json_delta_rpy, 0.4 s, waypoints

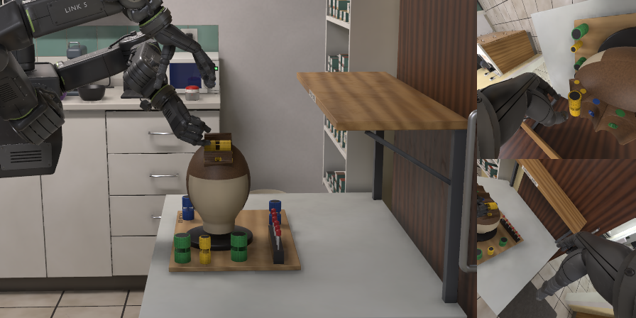R 342 -455 455, 0 0 -100, 100 0 0, 81, tips 13 -10 103, 18 89 104, 3 90 105, -11 90 102, -24 88 86. L 451 -192 295, 91 4 -41, 22 79 57, 15, tips 13 -20 104, 13 -59 106, 5 -37 60, -8 -34 54, -17 -33 47. Camera 17 -1945 661, 27 93 -23, 96 -28 0

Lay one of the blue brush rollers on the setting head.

{"right": {"position": {"x": 0.2, "y": 0.4, "z": 0.1}}, "left": {"position": {"x": -0.9, "y": -2.3, "z": 3.6}, "rotation": {"roll": -0.3, "pitch": 0.7, "yaw": 0.0}, "grip": 0.26, "thumb": {"thumb_x": 0.0, "thumb_y": 6.0, "thumb_z": 1.0}, "index": {"index_x": 0.0, "index_y": -5.0, "index_z": 0.0}, "middle": {"middle_x": 0.0, "middle_y": 0.3, "middle_z": 2.4}, "ring": {"ring_x": -0.1, "ring_y": 0.1, "ring_z": 0.8}, "little": {"little_x": -0.4, "little_y": 0.0, "little_z": 3.1}}}
